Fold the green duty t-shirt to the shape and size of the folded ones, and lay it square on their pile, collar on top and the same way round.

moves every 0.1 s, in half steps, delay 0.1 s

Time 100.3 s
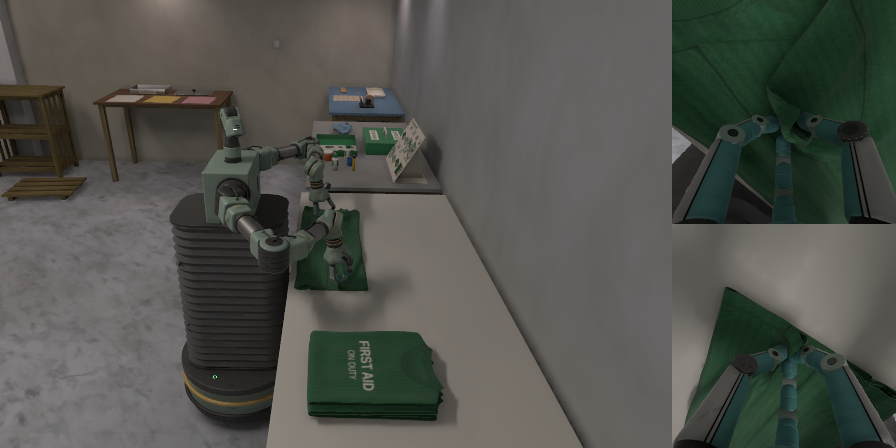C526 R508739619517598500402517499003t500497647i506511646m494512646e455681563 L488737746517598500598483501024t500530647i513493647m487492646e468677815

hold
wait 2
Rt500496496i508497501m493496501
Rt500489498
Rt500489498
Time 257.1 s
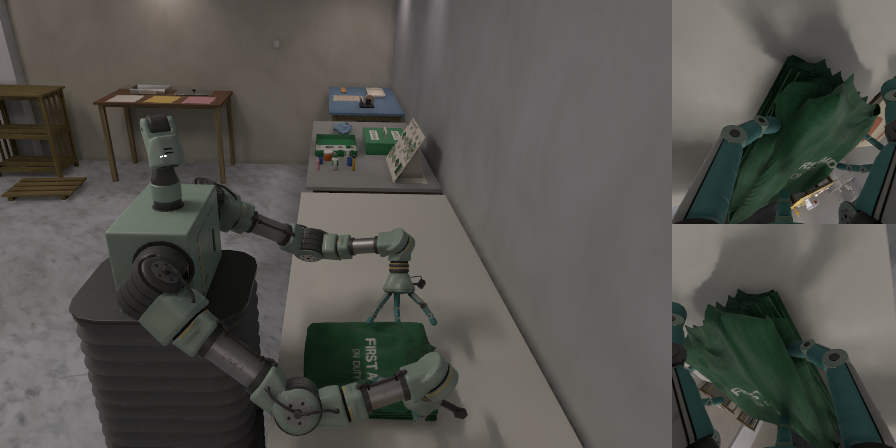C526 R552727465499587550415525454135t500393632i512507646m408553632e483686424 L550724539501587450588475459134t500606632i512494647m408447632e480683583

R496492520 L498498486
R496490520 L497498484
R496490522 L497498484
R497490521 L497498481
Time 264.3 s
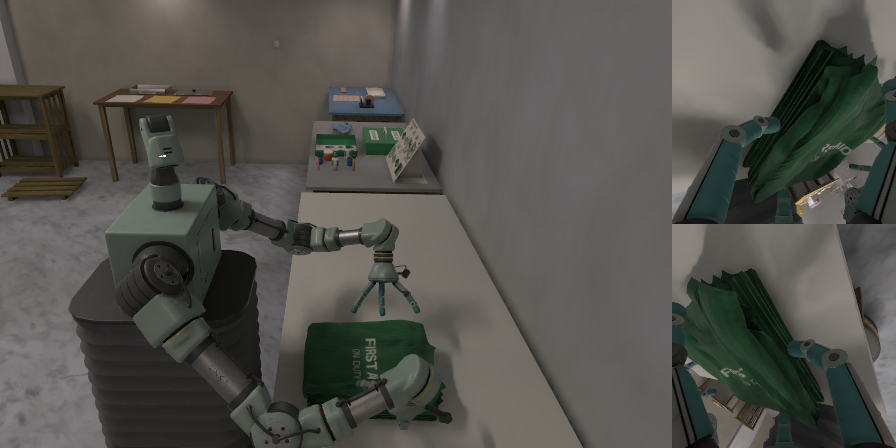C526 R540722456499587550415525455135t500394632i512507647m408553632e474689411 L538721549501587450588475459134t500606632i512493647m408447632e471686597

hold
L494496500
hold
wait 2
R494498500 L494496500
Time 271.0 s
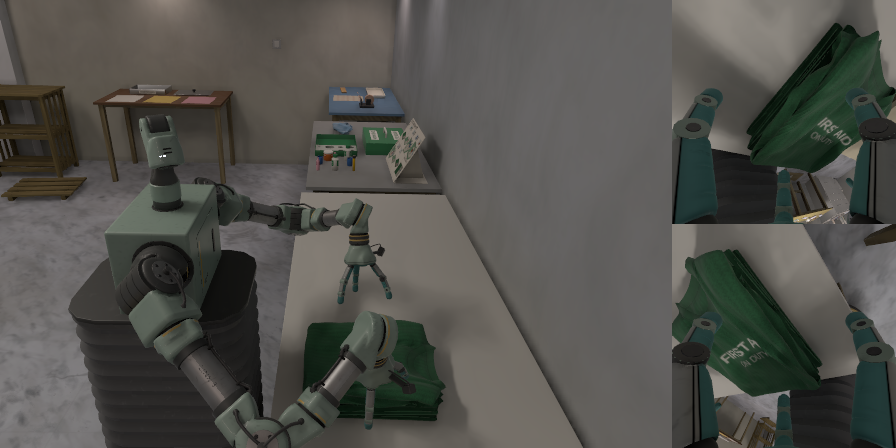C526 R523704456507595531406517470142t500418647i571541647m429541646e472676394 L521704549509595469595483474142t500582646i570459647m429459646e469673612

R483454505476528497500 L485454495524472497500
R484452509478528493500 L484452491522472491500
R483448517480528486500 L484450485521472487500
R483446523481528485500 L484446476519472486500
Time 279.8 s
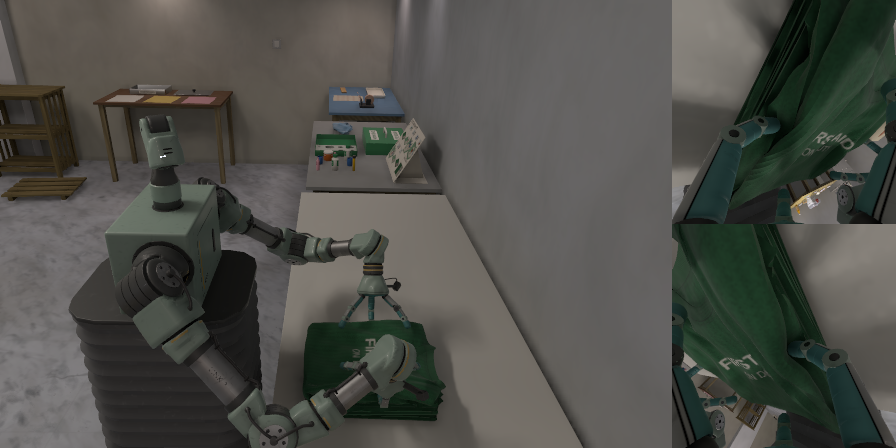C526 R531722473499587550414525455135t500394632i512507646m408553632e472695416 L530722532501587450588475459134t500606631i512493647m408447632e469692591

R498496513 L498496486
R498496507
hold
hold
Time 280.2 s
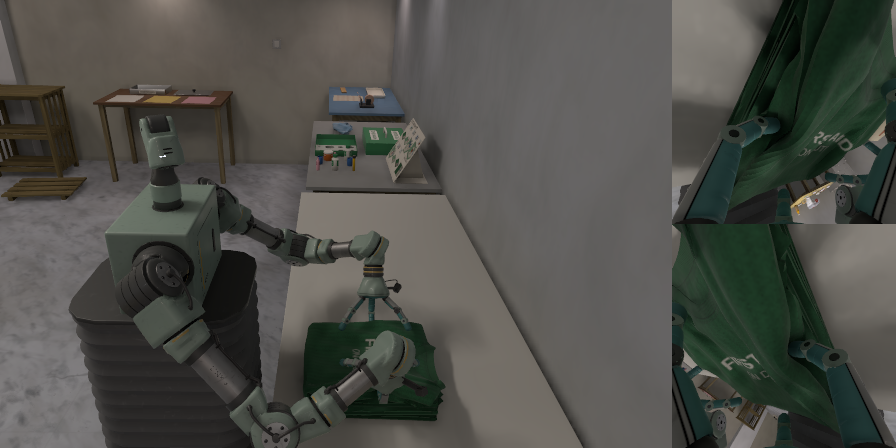C526 R531722475499587550414525455135t500394632i512507646m408553632e472695417 L530722530501587450588475459134t500606631i512493647m408447632e470692590

hold
R497496497 L497498505
R498496491 L497498511
R498496480 L497496521
R497494473 L497494527
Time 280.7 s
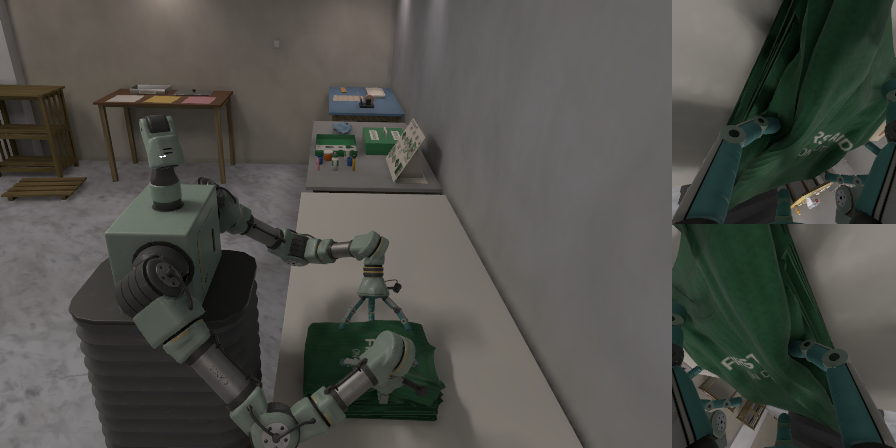C526 R531722475499587550414525455135t500394632i512507646m408553632e472695416 L530722530501587450588475459134t500606631i512493647m408447632e469692591

R498494464 L498494534
R498494459 L499494541
R500494455e493496483 L499494547
R501494451 L500494548
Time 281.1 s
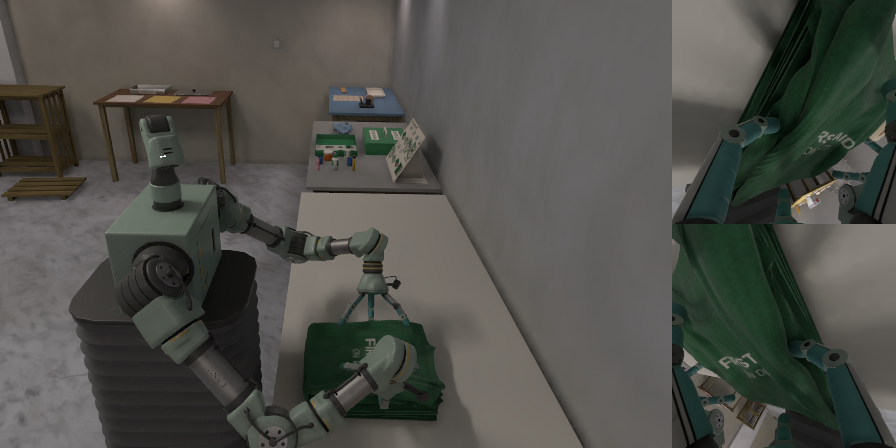C526 R531722469499587550414525455135t500394632i512507646m408553632e471694412 L530722536501587450588475459134t500606631i512493647m408447632e468691595

R504496451 L504494550
R510496451 L508496549
R514496458 L515496541
R519496470 L518496529
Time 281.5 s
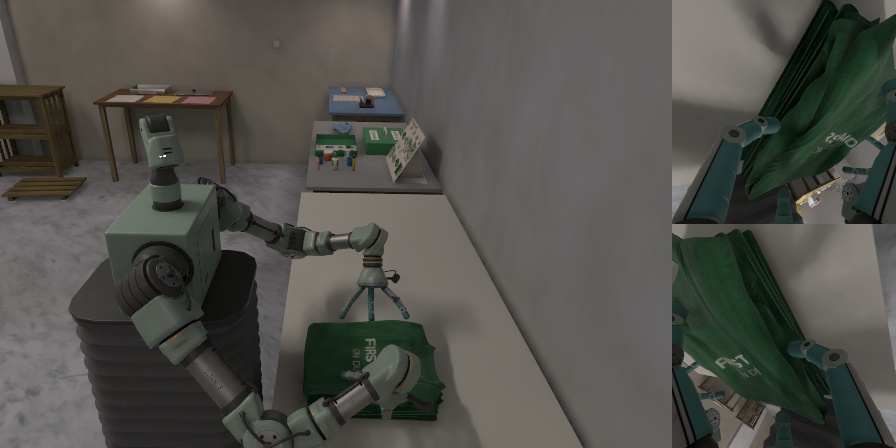C526 R533721461499587550414525455135t500394632i512507646m408553632e470693409 L531721544501587450588475459134t500606631i512493647m408447632e467689599

R522496483 L523496517
R529498490 L528498510
R536498495 L535498506
R543496497 L541498504
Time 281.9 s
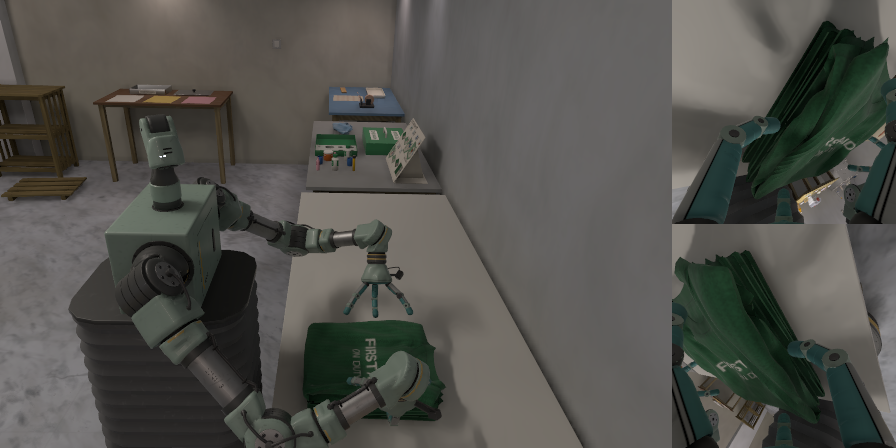C526 R537721458499587550414525455135t500394632i512507646m408553632e473690411 L535721547501586450588475459134t500606631i512493647m408447632e470688597

R548498497 L548498503
R550498499 L549500501
R550498499 L551500503
R550498499 L549500501
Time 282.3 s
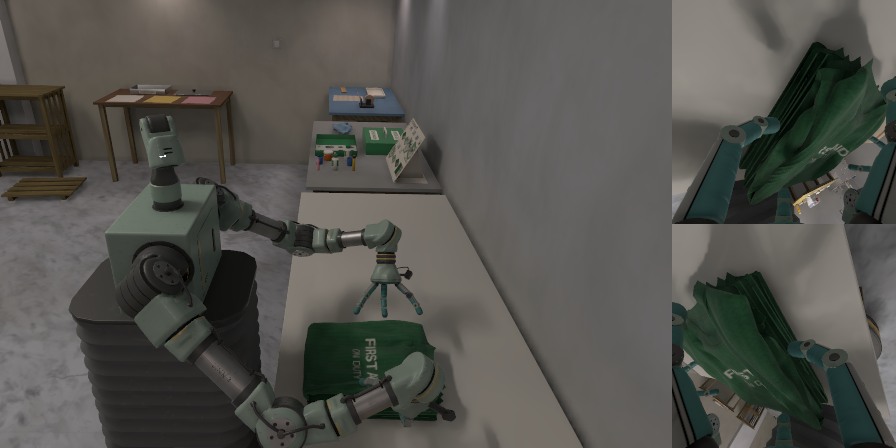C526 R545721458499587550414525455135t500394632i512507646m408553632e479686416 L543722548501586450588475459134t500606631i512493647m408447632e475684592

R548498500 L548500500
R544498501 L547500498
R541498504 L544500495
R535498506 L540502491
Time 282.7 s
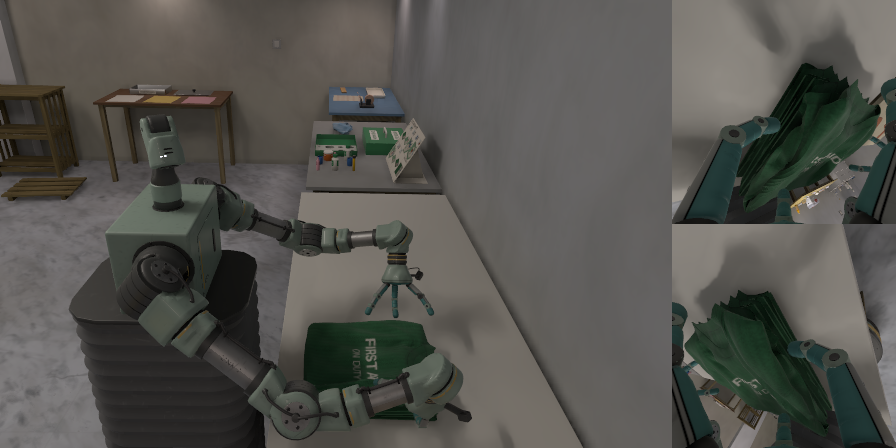C526 R553722458498587550414525455135t500394632i512507646m408553632e485681422 L551722548501586450588475459134t500606631i512493647m408447632e482680586

R529498509 L535502485
R522498513 L529502485
R516498512 L521502484
R511498509 L515500487
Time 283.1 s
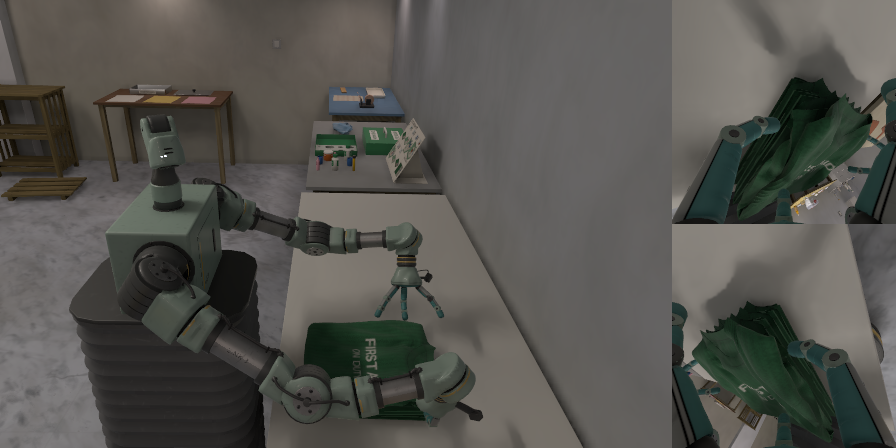C526 R558722459498587550414525455135t500394632i512507646m408553632e489677426 L557723546501586450588475459134t500606631i512493647m408447632e486675580

R505496506
R500496503 L502496496
hold
hold
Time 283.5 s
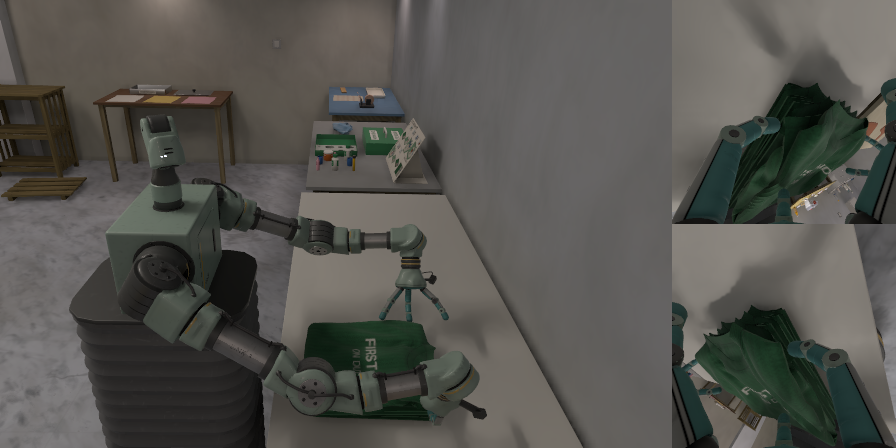C526 R560722460499587550414525455135t500394632i512507646m408553632e490675427 L559724545501587450588475459134t500606631i512493647m408447632e488674578

hold
hold
hold
R493494501 L494496500
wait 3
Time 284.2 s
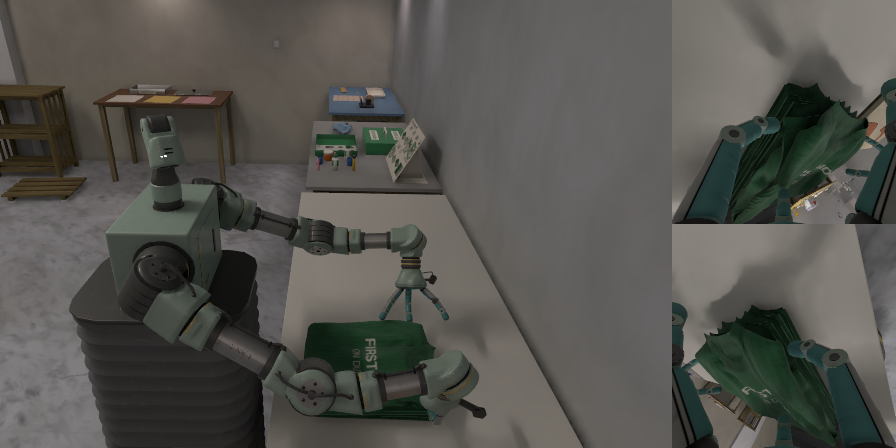C526 R560722461499587550414525455135t500394632i512507646m408553632e489676427 L559723545501587450588475459134t500606631i512493647m408447632e488674578

hold
R496498501 L495496497
R496498504 L496498493
R495500510 L498498489
R495500512 L498498486
R495500515 L499496484
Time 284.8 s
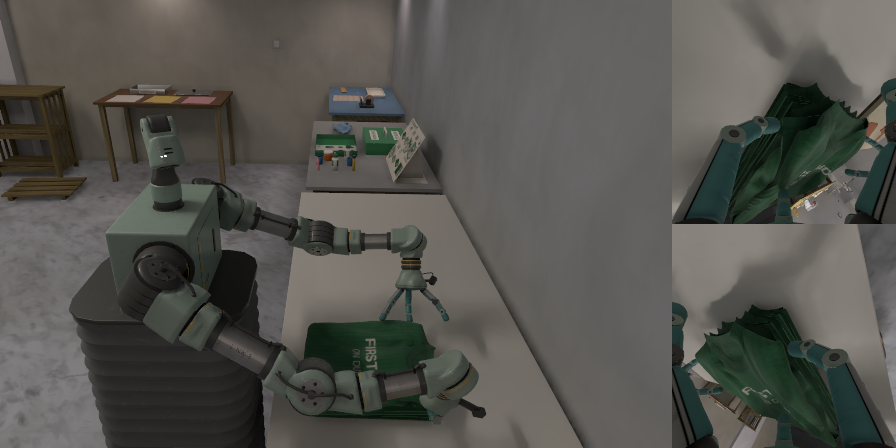C526 R560723462499587550414525455135t500394632i512507646m408553632e490676428 L560724543501587450588475459134t500606631i512493647m408447632e488674577

R495500518 L500498482
R495498521 L498496480
R495498521 L497496479
R495496521 L497494481
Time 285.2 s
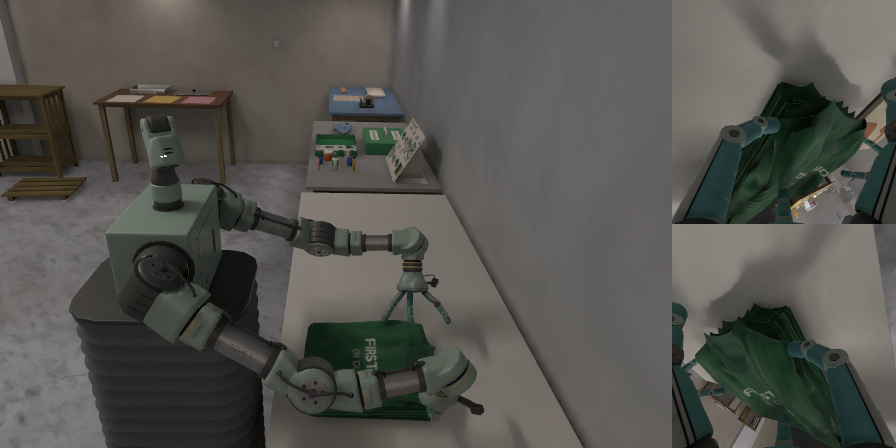C526 R560723465499587550414525455135t500394632i512507646m408553632e490677429 L560724540501587450588475459134t500606631i512493647m408447632e489673575

R496494522 L495492483
R496494522 L495490486
R496492522 L495490486
R496492522 L494490484
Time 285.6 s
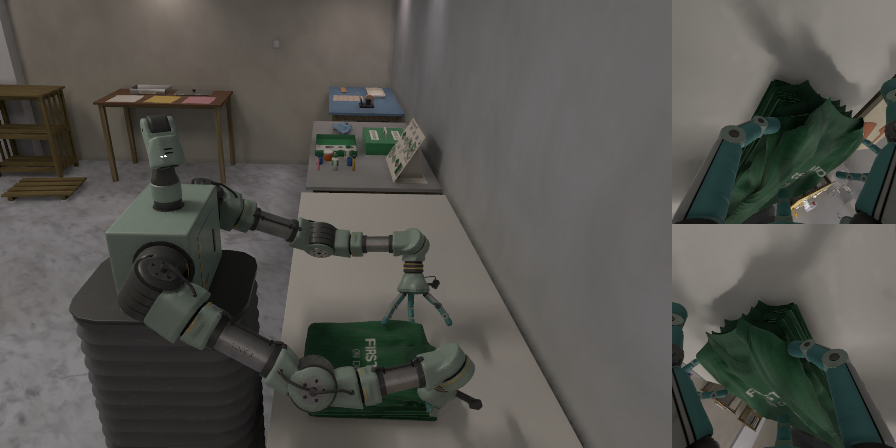C526 R560723468499587550414525455135t500394632i512507646m408553632e490677431 L560723538501587450588475459134t500606631i512493647m408447632e489673574

R494492524 L495492483
R494494524 L494492481
R494494524 L494494481
R495494521 L495494483
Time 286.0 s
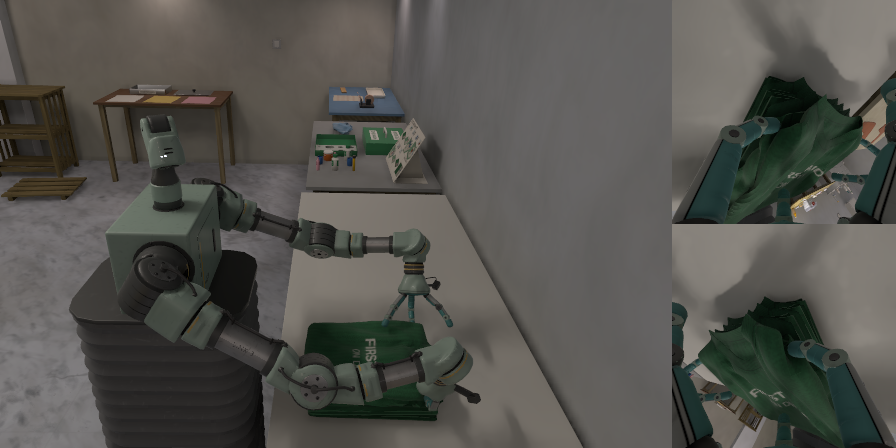C526 R559722472499587550414525455135t500394632i512507646m408553632e490677433 L560722535501587450588475459134t500606631i512493647m408447632e489674573

R496494517 L497496484
R496494514 L497496487
R497494511 L496496490
L495496494
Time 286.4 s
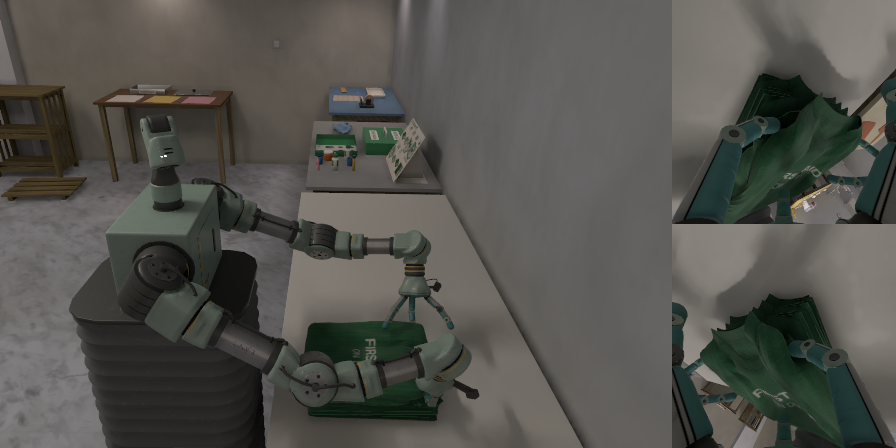C526 R560722474499587550414525455135t500394632i512507646m408553632e490677434 L561723533501587450588475459134t500606631i512493647m408447632e489674571

hold
hold
hold
L496496504
L495496510
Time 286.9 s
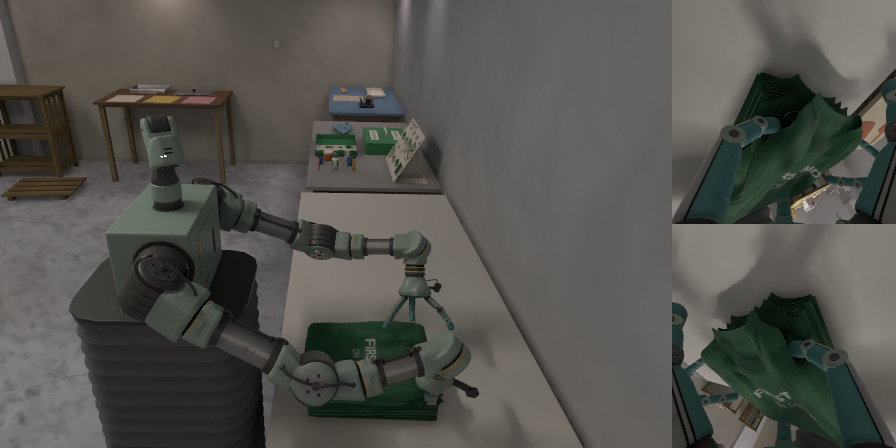C526 R560722475499587550414525455135t500394632i512507646m408553632e490677434 L561723532501587450588475459134t500606631i512493647m408447632e489674571

R496496498 L495494518
R495496497 L496494525
R495496494 L494492532
R495496488 L495492537
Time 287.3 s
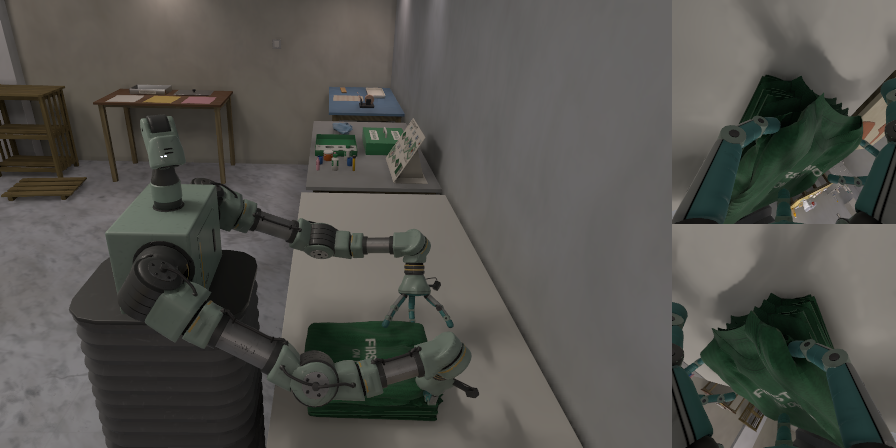C526 R559722474499587550414525455135t500394632i512507646m408553632e490677434 L560722536501587450588475459134t500606631i512493647m408447632e489673573

R494496478 L495492539
R495496467 L495492539
R495494459 L495492539
R497492454 L494490535
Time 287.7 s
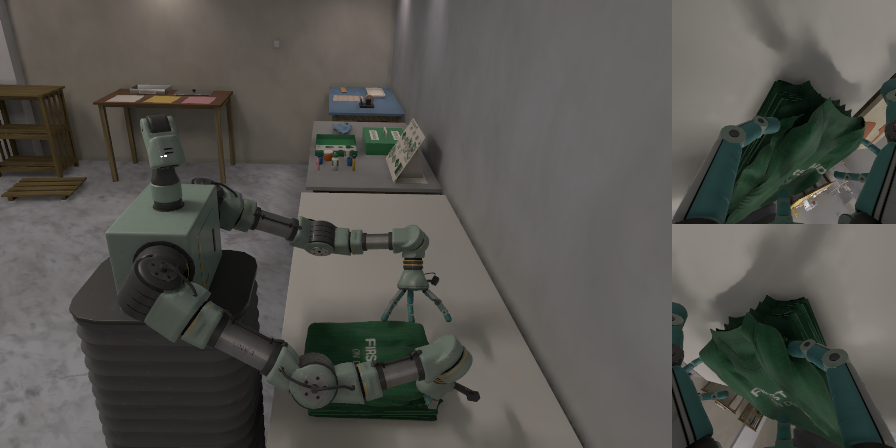C526 R559722470499587550414525455135t500394632i512507646m408553632e490677431 L560722542501587450588475459134t500606631i512493647m408447632e489673576

R496488453 L490488531
R494486454 L486484526
R491484457 L482482522
R491480463 L478480517
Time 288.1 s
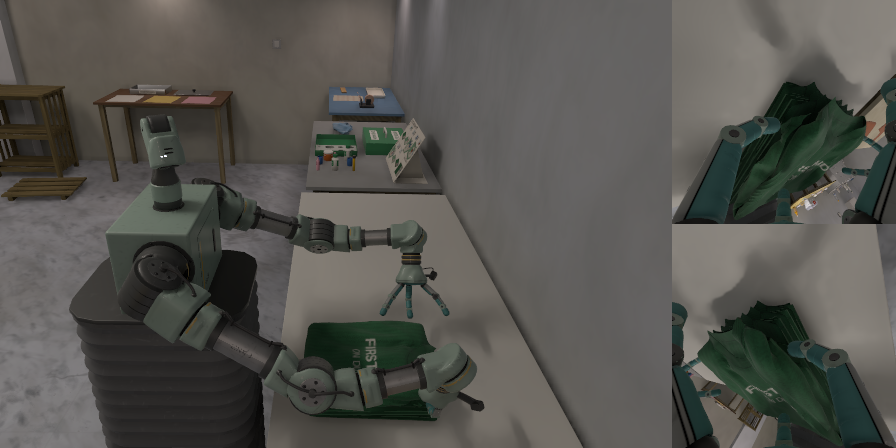C526 R559720463499587550414525455135t500394632i512507646m408553632e489676427 L559720547501587450588475459134t500606631i512493647m408447632e487673580

R489478470 L477478513
R487476477 L475476508
R484472485 L476472506
R479470489 L474470507
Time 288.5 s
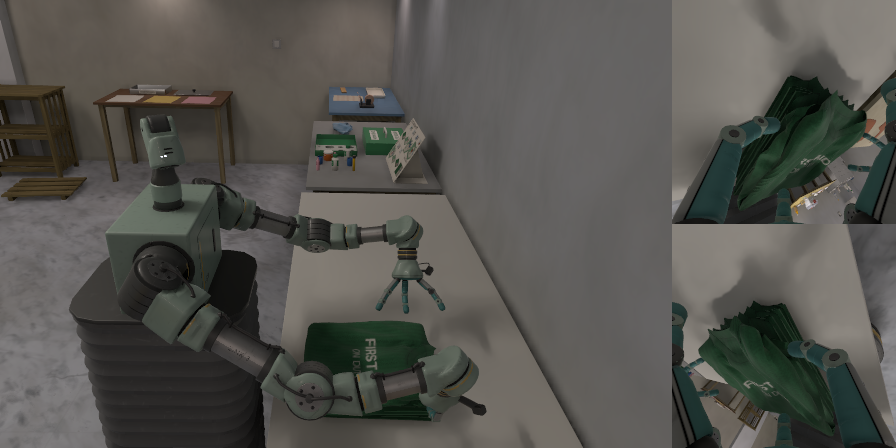C526 R558717458499587550414525455135t500394632i512507646m408553632e489676424 L556717548501587450588475459134t500606631i512493647m408447632e485675584

R474466491 L473468505
R469464493 L471466504
R469462495e491506484 L473464503
R472464496 L474466501
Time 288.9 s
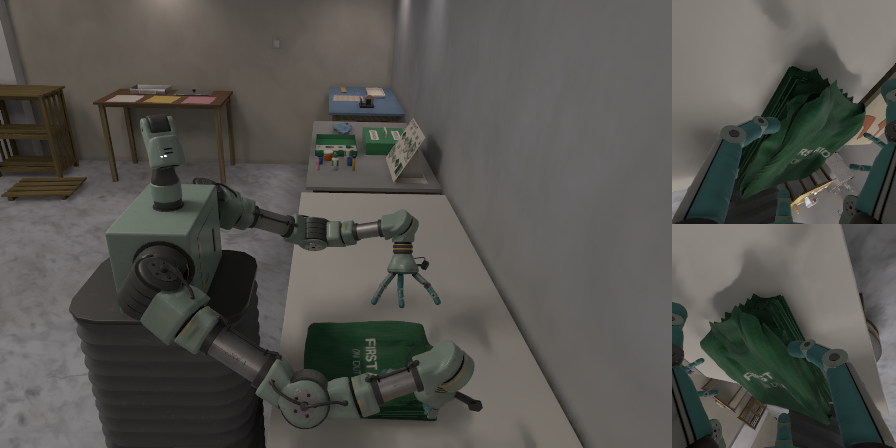C526 R555712457499587550414525455135t500394632i512507646m408553632e486677419 L552712549501587450588475459134t500606631i512493647m408447632e483676589

R476470500 L480472502
R480476499 L484478501
L489486502
hold
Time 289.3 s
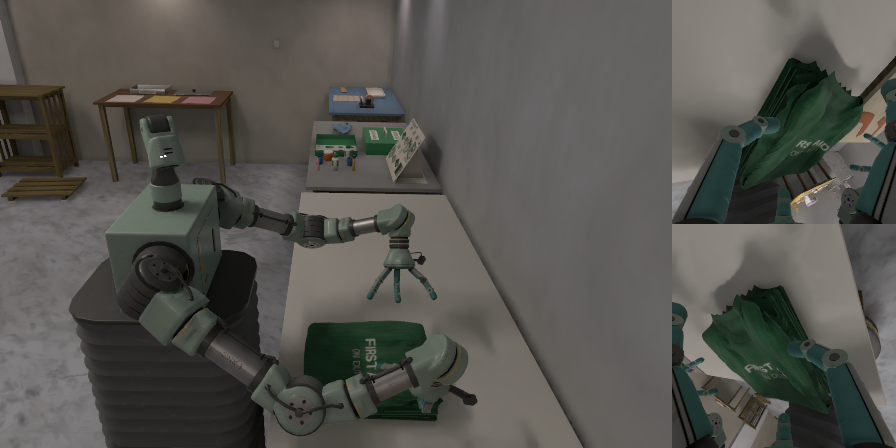C526 R552708457499587550414525455135t500394632i512507646m408553632e485678417 L550708549501587450588475459134t500606631i512493647m408447632e481676591

hold
L496496498
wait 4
R497496500 L499496499
hold
hold
hold
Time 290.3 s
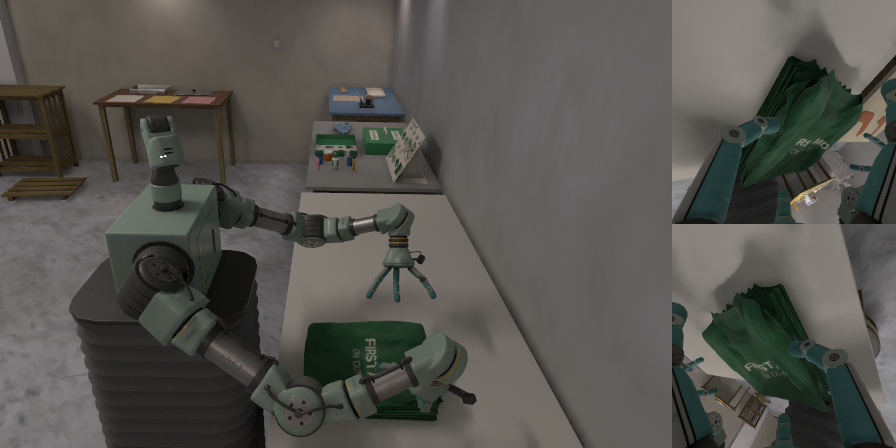C526 R551708457499587550414525455135t500394632i512507646m408553632e485678417 L550708549501587450588475459134t500606631i512493647m408447632e481675591

R492492500497504500500t500511507i518511504m521488512 L490494501503496500500t500489508i519490504m521512512e500504494
R483488499494506500500t500529515i554531500m526485514 L482490500506494500500t500471515i555469500m525515514
R470482500490512501500t500522513i556533499m518490511 L470482500511488501500t500478513i557468499m517510511
R460476501486516499500m506496505 L460476501516484499500
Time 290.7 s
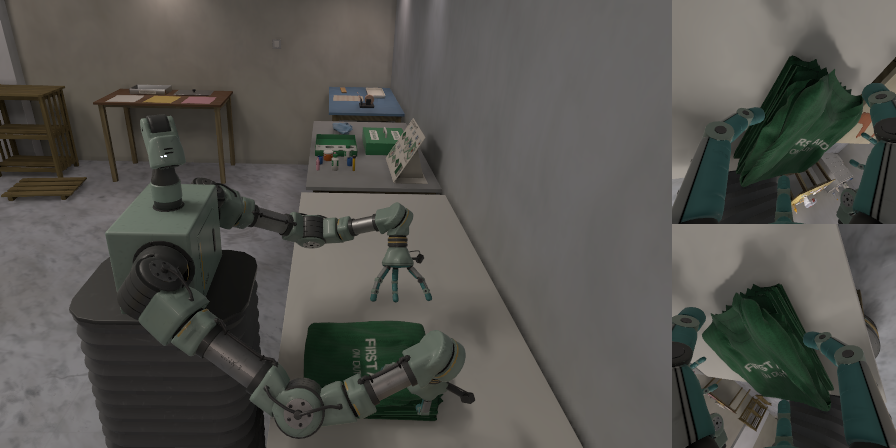C526 R550707456500588547413524457135t500416644i553531651m429541645e484678415 L548707549502588452589476461135t500584644i553469651m429459645e480676593

R449470503482522500500t500502502m500500502 L451470499520480501500t500498502m500500502
R442466504477524502500i506503498 L442466498523476501500
R437462505476526503500 L438462496524472503500
R438460502474528501500 L438460496525472501500
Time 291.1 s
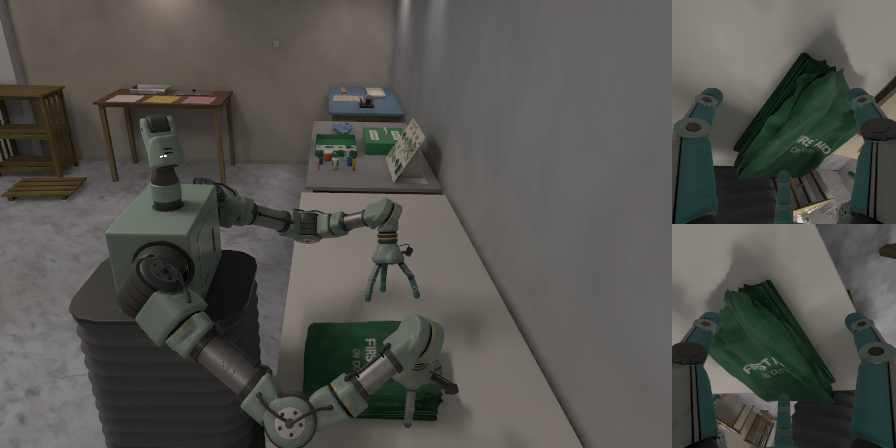C526 R542702456506593536408519465142t500418646i571541647m429541646e481677407 L540703549507593464593481470142t500582646i571459647m428459647e477675600

R438460502474528501500 L438460496525472501500
R439460504474528501500 L438460496525472501500
R440458505476528497500 L438460494524472497500
R440458508478528493500e507450475 L440458489523472493500
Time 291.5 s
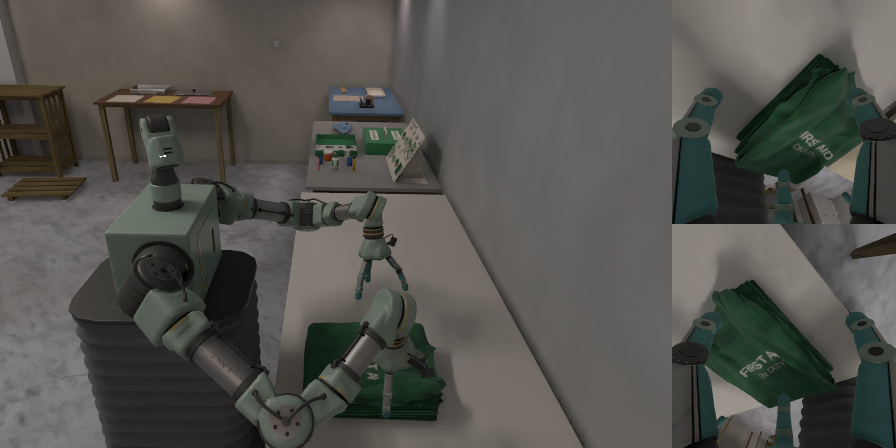C526 R533696456511597521404515478142t500418646i571541647m429541647e480669400 L530697549512597479597485482142t500582646i571459647m429459647e477667606

R440458516481528488500 L442458482519472488500
R442458525482526486500 L442456477519474486500
R447460528482524486500 L448460474516476485500
R455464527485522486500 L455464473515478487500
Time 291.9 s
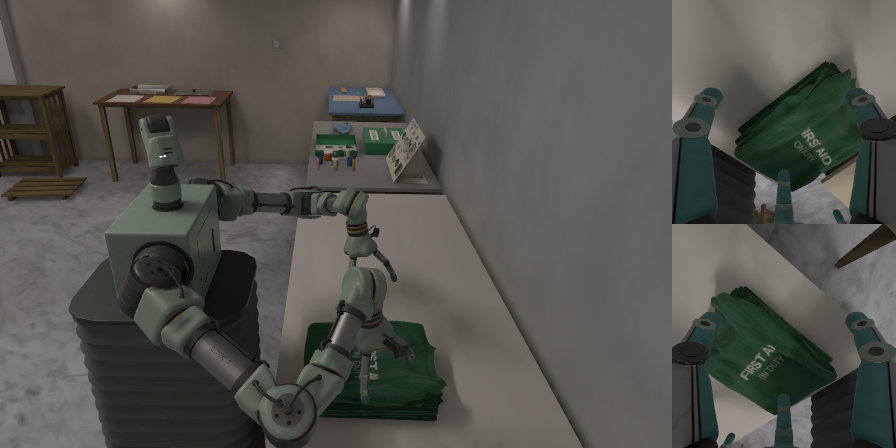C526 R524690459520598509403521490142t500418646i571541647m429541647e482661397 L522690546521597492598479495142t500582646i571459647m429459647e479657608

R465470523488518489500 L465472475510482491500
R473476518491514492500 L473476481509486495500
R482484510 L482484489506492498500
L490490495503496497500
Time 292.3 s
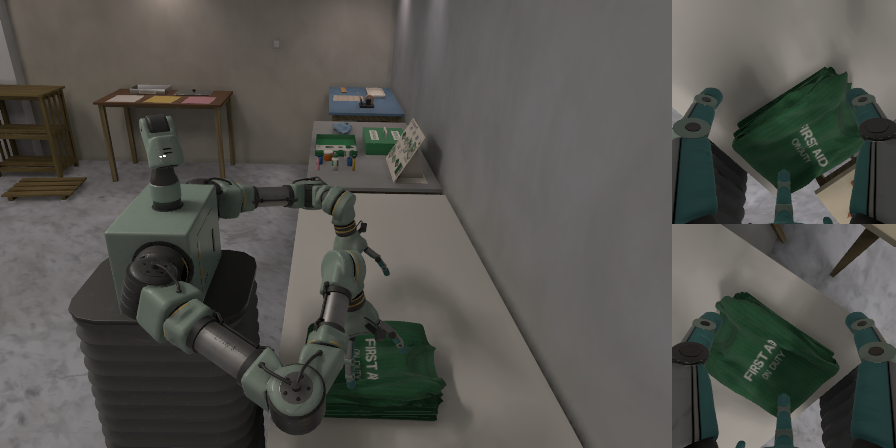C526 R519686462526597501403526497142t500418646i571541647m429541647e485652398 L518686543526597500597474502142t500582646i571459647m429459647e482649607

R494496502
hold
hold
hold
hold
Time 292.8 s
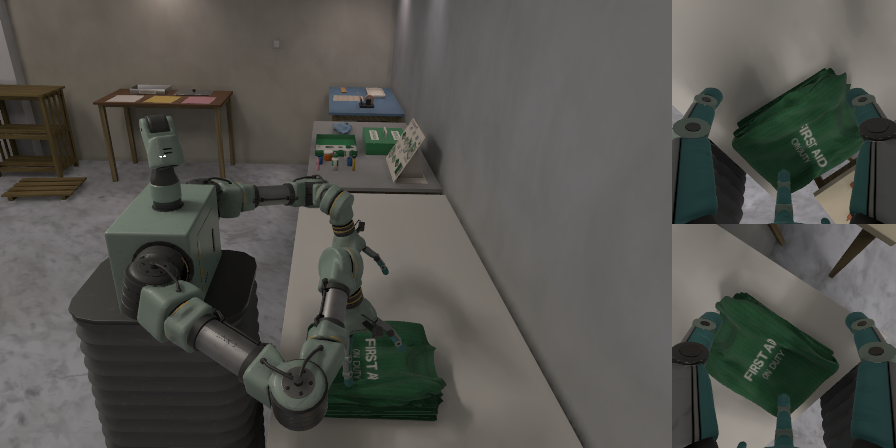C526 R519686462526597500403526498142t500418646i571541647m429541647e486652398 L517686542526597501596474502142t500582646i571459647m429459647e482649606

hold
L497498500
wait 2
R497492500 L497494500
R497480500e500492503 L497482500e500496494
R497462500e500472503 L497462500e500476494
R497442500e500454503 L497442500e502456496
R497430500e501438501 L497430500e503438497
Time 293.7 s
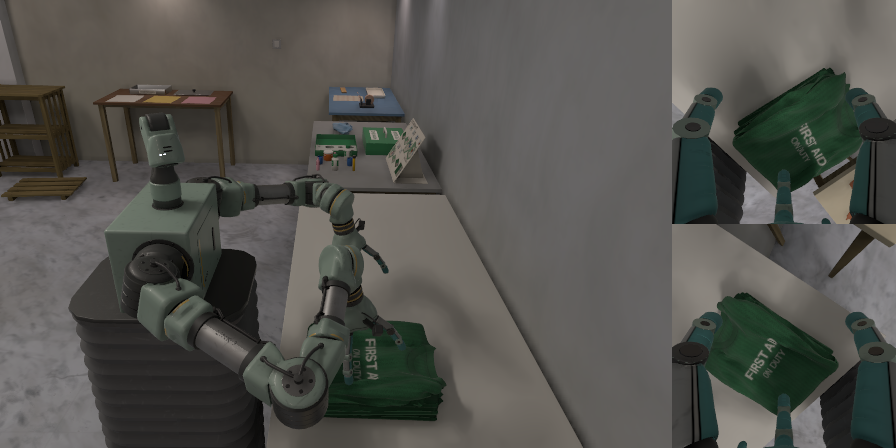C526 R519683462526597500403526498142t500418646i571541647m429541647e486647398 L517683542526597500597474502142t500582646i571459647m429459647e482645606

R496430501e501438501 L497430500e503436497
R497434500e501440501 L497434500e503440497
R497442500e500448503 L499440501e502448496
R497448500e500456503 L499448501e500456497
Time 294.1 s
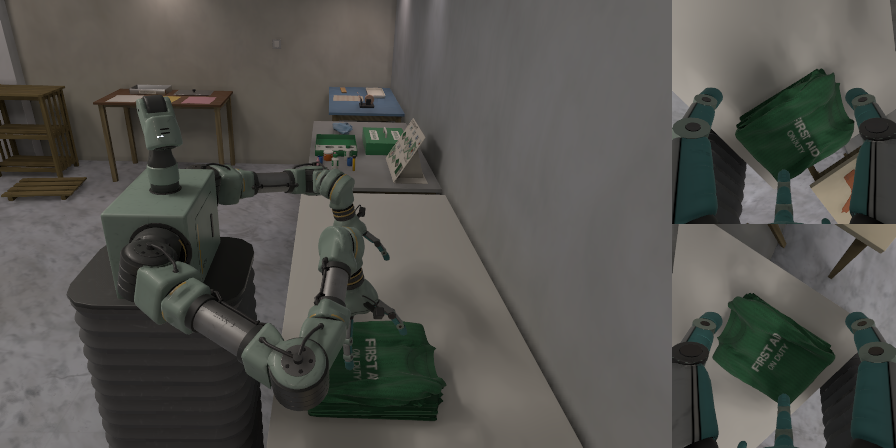C526 R519672462526597500403526498142t500418646i571541647m429541647e486637398 L517672542526596501596474502142t500582646i571459647m429459647e483634606

R497460500e498468504 L497460500e499466496
Re498484504
hold
hold
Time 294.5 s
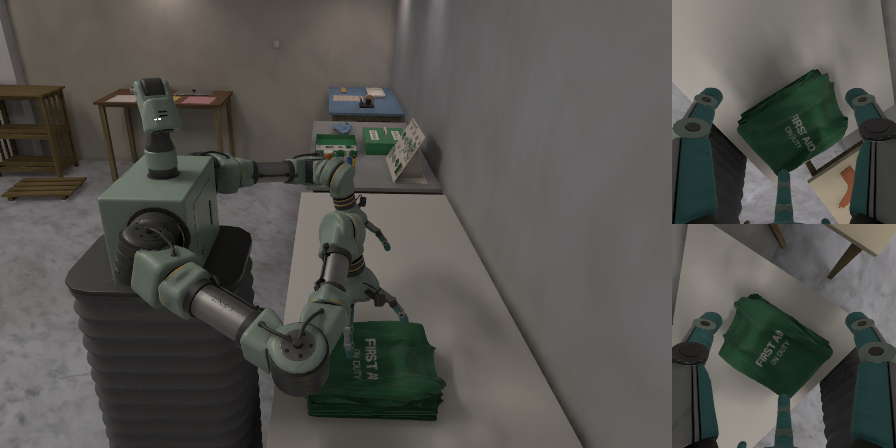C526 R519666462526597500403526498142t500418646i571541647m429541647e486632398 L517666542526597501596474502142t500582646i571459647m429459647e482630606

hold
R499496501
hold
hold
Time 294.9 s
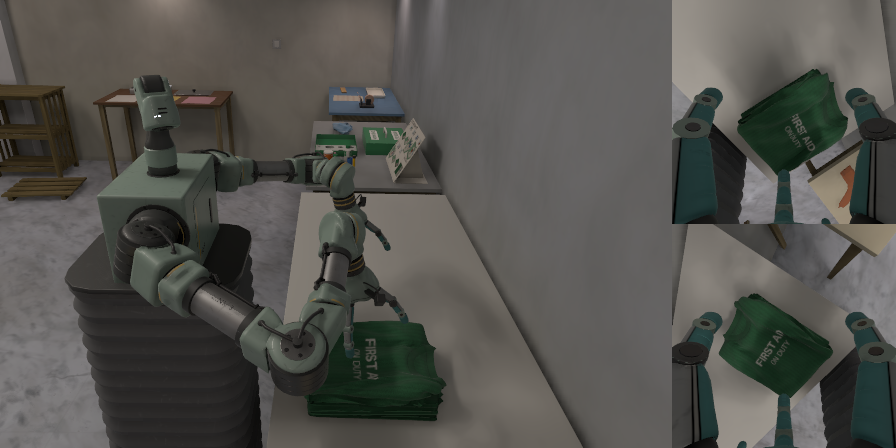C526 R519666462526597500403526498142t500418646i571541647m429541647e486632398 L517667542526597500596474502142t500582646i571459647m429459647e482630606

hold
hold
hold
hold
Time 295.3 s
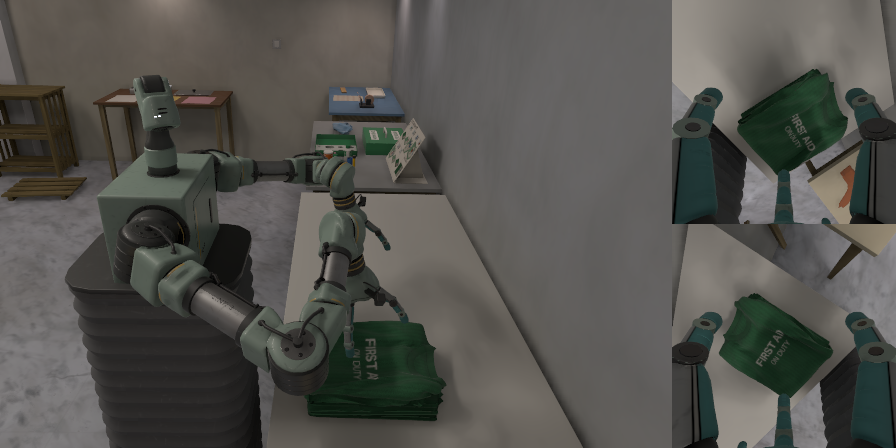C526 R519666462526597500403526498142t500418646i571541647m429541647e486632398 L517666542526597501596474502142t500582646i571459647m429459647e482630606

hold
hold
hold
hold
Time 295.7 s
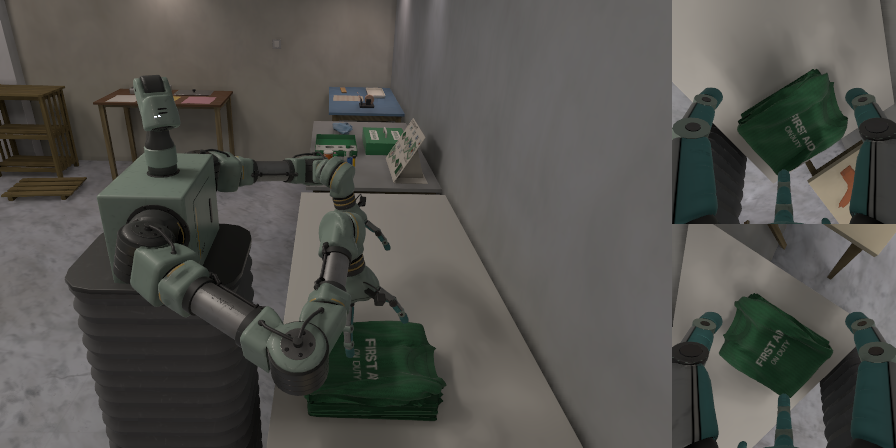C526 R519666462526597500403526498142t500418646i571541647m429541647e486632398 L517666542526597501596474502142t500582646i571459647m429459647e482630606

done
